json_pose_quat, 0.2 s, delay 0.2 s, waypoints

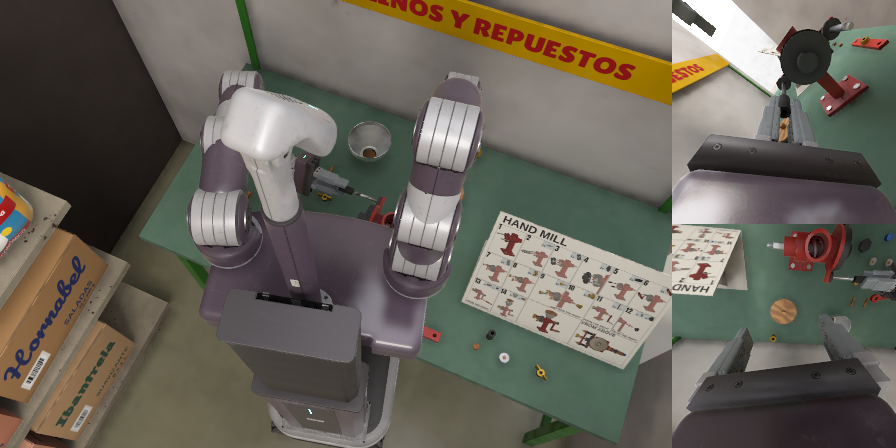R 312 -216 382, 0 0 -100, 0 100 0, 94. L 318 13 159, -24 -97 -1, -48 12 -87, 17. Base. Camera -366 -153 1515, 39 11 -91, 18 -98 -4
{"right": {"position": [0.312, -0.216, 0.382], "rotation": [0.002, 0.001, 1.000, 0.000], "gripper": 0.094}, "left": {"position": [0.318, 0.013, 0.159], "rotation": [0.263, 0.099, -0.702, 0.655], "gripper": 0.017}, "base": [0.000, 0.000, 0.000]}

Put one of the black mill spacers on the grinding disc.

{"right": {"rotation": [-0.001, 0.000, 1.000, 0.000]}, "left": {"position": [0.318, 0.013, 0.160], "rotation": [0.263, 0.099, -0.703, 0.653], "gripper": 0.000}}
